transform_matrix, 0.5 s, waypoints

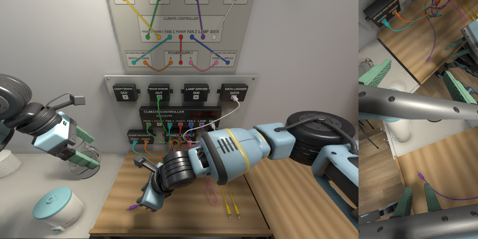R 371 121 150, 9 57 -81, 99 -15 0, 26. L 428 268 300, 21 -30 -93, -81 -58 0, 110. Base. Head 0 34. Camera 179 0 579, 83 0 -55, 0 -100 0
right matrix: 0.122 0.989 0.089 0.371 0.805 -0.151 0.574 0.121 0.581 0.001 -0.814 0.150; gripper: 0.026
left matrix: 0.541 -0.814 0.213 0.428 -0.756 -0.581 -0.301 0.268 0.368 0.001 -0.930 0.300; gripper: 0.110
base: 0.000 0.000 0.000
head: 0.001 0.587

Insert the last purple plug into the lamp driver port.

right matrix: -0.219 0.960 -0.175 0.374 0.732 0.280 0.621 0.188 0.646 0.008 -0.764 0.081
left matrix: 0.540 -0.814 0.215 0.429 -0.756 -0.581 -0.302 0.269 0.370 0.001 -0.929 0.301
head: 0.002 0.586
